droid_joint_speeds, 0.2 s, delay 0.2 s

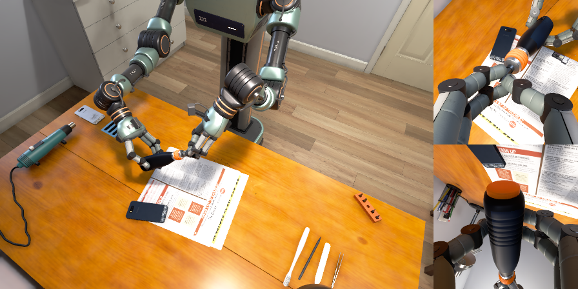R joints 59 -17 37 -137 69 -5, 718 119 132, 25 80 -54, -92 2 -40, 29, tips 0 -24 145, 12 22 146, -12 21 146. L joints 47 14 90 35 -103 48, 679 243 223, 51 -35 -79, -74 -64 -20, 0, tips 0 4 143, 12 -7 146, -12 -2 144. Torso joints 588. Camera 1020 521 799, -54 -31 -78, -52 85 2

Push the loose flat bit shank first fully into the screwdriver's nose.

[0.00, 0.00, 0.00, 0.00, 0.00, 0.00, 0.89, 0.000, 0.000, 0.000, 0.000, 0.000, 0.000, 0.000, 0.000, 0.000, 0.01, 0.04, 0.01, 0.04, -0.02, 0.01, 1.00, 0.000, 0.000, 0.000, 0.000, 0.000, 0.000, 0.000, 0.000, 0.000, 0.000]
